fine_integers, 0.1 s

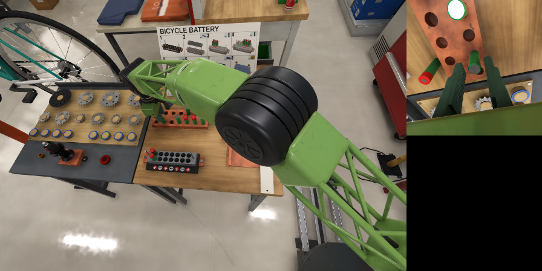R 1108 96 59, 0 0 -100, -64 77 0, 30. Camera 595 225 727, 41 -25 -88, -69 -71 -12
110770,9571,5922,-10681,29534,-29,3017

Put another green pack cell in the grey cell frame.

110758,9574,5284,-10674,29519,-46,3017
